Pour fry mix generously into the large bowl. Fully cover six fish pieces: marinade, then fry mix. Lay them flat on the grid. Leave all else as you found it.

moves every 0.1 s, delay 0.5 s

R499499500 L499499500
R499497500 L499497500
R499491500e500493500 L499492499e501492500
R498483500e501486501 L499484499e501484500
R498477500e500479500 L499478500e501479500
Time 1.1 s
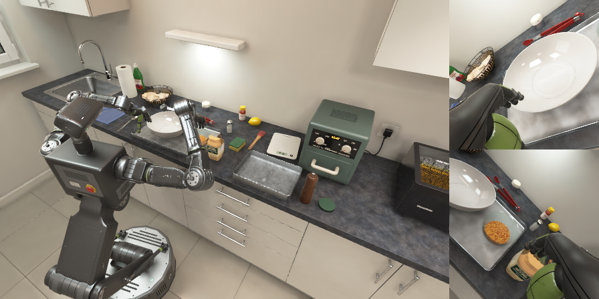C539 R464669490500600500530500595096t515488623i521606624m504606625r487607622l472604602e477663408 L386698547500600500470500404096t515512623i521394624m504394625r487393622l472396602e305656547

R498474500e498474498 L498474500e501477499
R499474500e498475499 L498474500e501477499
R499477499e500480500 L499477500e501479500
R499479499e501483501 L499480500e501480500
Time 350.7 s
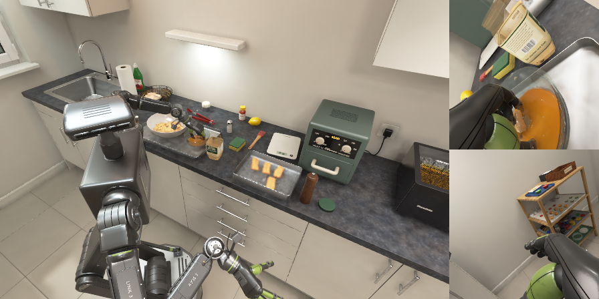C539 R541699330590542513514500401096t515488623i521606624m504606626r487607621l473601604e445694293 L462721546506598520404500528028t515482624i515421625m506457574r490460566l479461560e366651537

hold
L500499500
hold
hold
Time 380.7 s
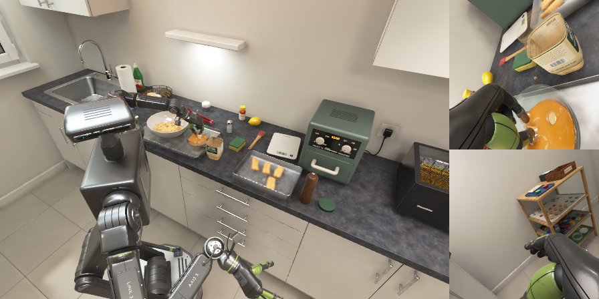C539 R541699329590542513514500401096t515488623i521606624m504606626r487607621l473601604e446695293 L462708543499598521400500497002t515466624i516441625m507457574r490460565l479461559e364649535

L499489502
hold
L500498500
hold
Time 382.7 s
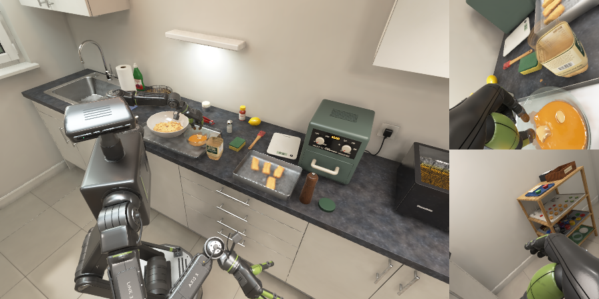C539 R541699330590542513514500401096t515488623i521606624m504606626r487607621l473601604e446695293 L462700545500598521400500500004t515467625i516439626m507457574r490460566l479461559e363648535

hold
hold
hold
Lt500495501i499503500
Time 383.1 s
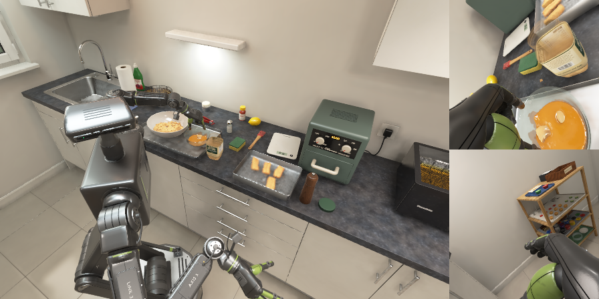C539 R541699330590542513514500401096t515488623i521606624m504606626r487607621l473601604e446695293 L462700545500598521400500500053t515500626i514407627m507457574r490460566l479461559e363648535

Lt501484500i500512500
Lt500483497
Lt500485493
Lt500487485i500507488
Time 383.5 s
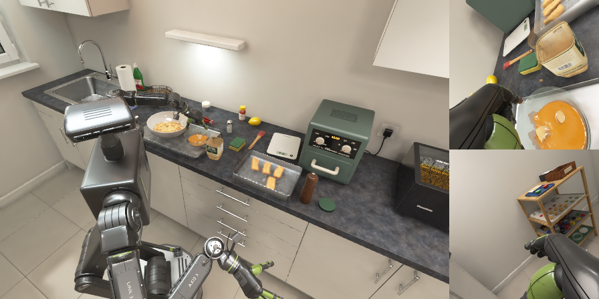C539 R541699330590542513514500401096t515488623i521606624m504606626r487607621l473601604e446695293 L462700545500598521400500500069t515512623i515398625m507457574r490460566l479461559e363648535

Lt501489486i501511482
Lt500495491i501510484
Li500502498
Lt500495498i499500503m500500499r500500499l500500499
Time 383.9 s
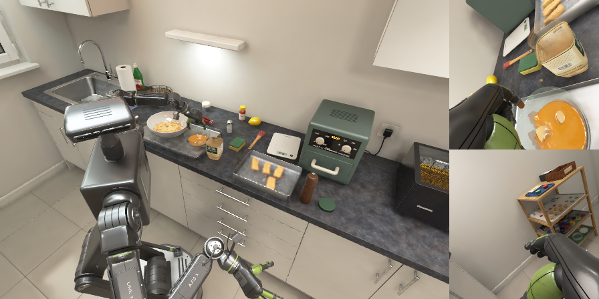C539 R541699330590542513514500401096t515488623i521606624m504606626r487607621l473601604e446695293 L462700545500598521400500500047t515496622i515410626m507457574r490460566l479461559e363648535

Lt500500501i500500499m499500500r499500500l501500500
Lt500498501i500504496m500500499r500500499l500500499
Lt500497500i501506495m500500497r500500497l500499498
Lt500502500i500498500m500500501r500500501l500500501
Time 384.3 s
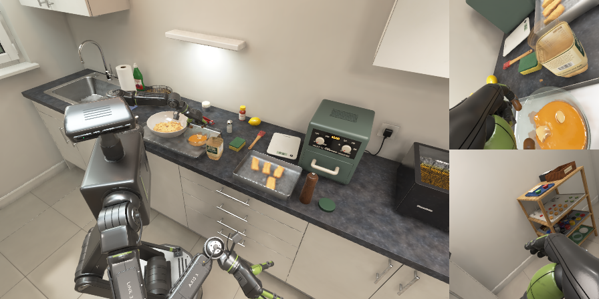C539 R541699330590542513514500401096t515488623i521606624m504606626r487607621l473601604e446695293 L462700545500598521400500500030t516484608i516422608m507457574r490460566l479461559e363648535

Lt500498498i500501499m500500501r500500501l500500501
Lt500501499i500499500r500500502
hold
hold
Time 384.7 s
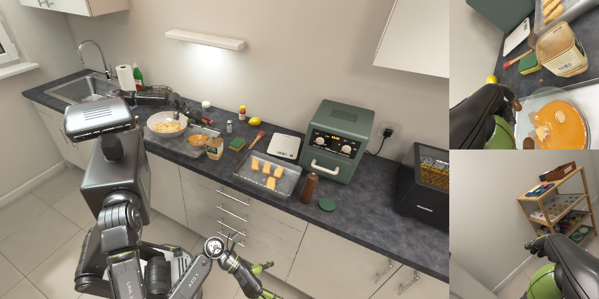C539 R541699330590542513514500401096t515488623i521606624m504606626r487607621l473601604e446695293 L462700545500598521400500500028t516483608i516423609m506457574r490460565l479461559e363648535

hold
hold
hold
hold
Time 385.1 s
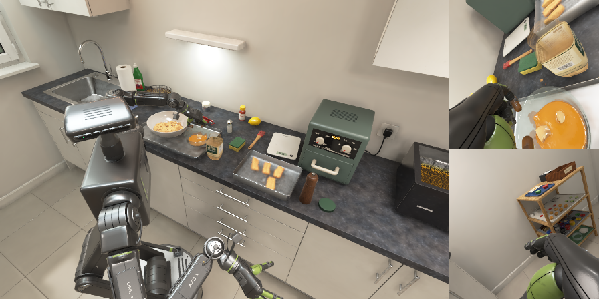C539 R541699330590542513514500401096t515488623i521606624m504606626r487607621l473601604e446695293 L462700545500598521400500500026t516481607i516424608m506457574r490460566l478461559e363648535

hold
hold
L499502501
L499507503
